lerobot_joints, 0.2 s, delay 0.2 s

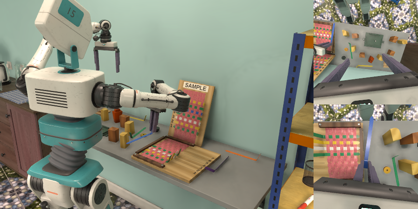R joints 72 54 -76 101 -91 94 -108, 423 -261 101, -15 7 -99, 44 90 0, 15. L joints 132 8 -115 60 -46 98 -134, 504 66 407, 0 0 -100, 0 100 0, 128. Torso joints 387. Base. Camera -1012 -879 816, 87 36 -34, 38 -92 -1
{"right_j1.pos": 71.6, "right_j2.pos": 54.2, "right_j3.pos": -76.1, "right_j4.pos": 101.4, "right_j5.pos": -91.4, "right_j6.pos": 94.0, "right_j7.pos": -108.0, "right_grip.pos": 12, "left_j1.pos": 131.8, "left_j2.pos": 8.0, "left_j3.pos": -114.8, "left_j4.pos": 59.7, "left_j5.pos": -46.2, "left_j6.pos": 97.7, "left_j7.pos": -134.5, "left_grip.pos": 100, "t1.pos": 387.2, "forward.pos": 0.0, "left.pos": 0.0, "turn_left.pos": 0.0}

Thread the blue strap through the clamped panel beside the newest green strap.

{"right_j1.pos": 70.1, "right_j2.pos": 70.1, "right_j3.pos": -72.7, "right_j4.pos": 105.0, "right_j5.pos": -87.5, "right_j6.pos": 92.8, "right_j7.pos": -102.9, "right_grip.pos": 8, "left_j1.pos": 131.8, "left_j2.pos": 8.0, "left_j3.pos": -114.9, "left_j4.pos": 59.7, "left_j5.pos": -46.2, "left_j6.pos": 97.7, "left_j7.pos": -134.5, "left_grip.pos": 100, "t1.pos": 387.2, "forward.pos": 0.1, "left.pos": -0.1, "turn_left.pos": 0.0}
